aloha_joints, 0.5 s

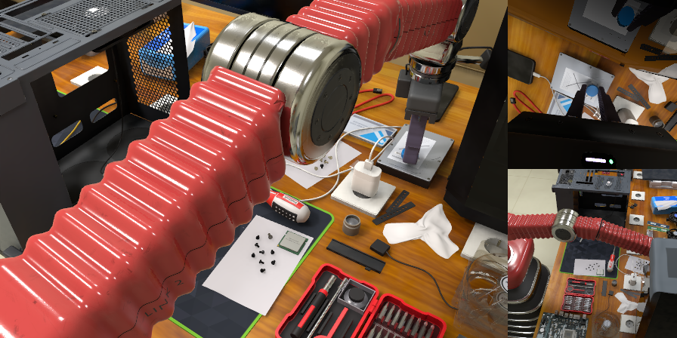R joints 3 68 37 0 69 72, 831 -43 44, 11 0 -99, -96 -26 -10, 29. Camera 94 -209 600, 62 44 -65, 57 -82 -1
[0.054, 1.188, 0.642, 0.004, 1.206, 1.250, 0.22]

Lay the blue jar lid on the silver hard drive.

[0.054, 1.194, 0.643, 0.004, 1.198, 1.250, 0.00]
